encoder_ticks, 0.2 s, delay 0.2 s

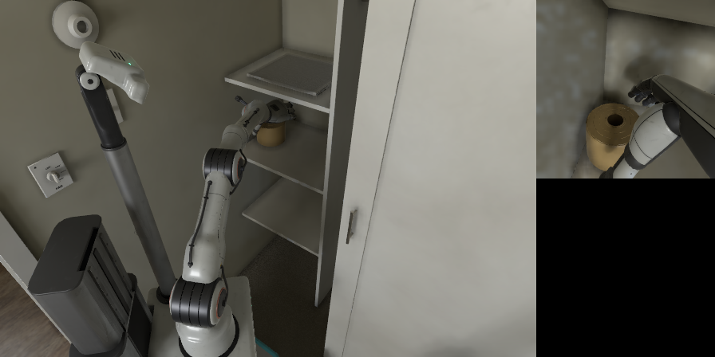R joints -72 52 51 -37 25 63, 358 899 973, -7 53 -85, 82 52 26, 136, tips 22 -27 168, 30 159 170, 6 161 171, -18 161 166, -40 158 139. Torso joints 424. Camera 206 -502 1798, 7 77 -64, 99 -13 -4
1228,2637,2632,1628,2330,2759,136,22,-27,168,30,159,170,6,161,171,-18,161,166,-40,158,139,424

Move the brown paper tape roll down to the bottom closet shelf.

1231,2637,2635,1613,2319,2785,136,22,-27,168,30,159,170,6,161,171,-18,161,166,-39,157,139,424
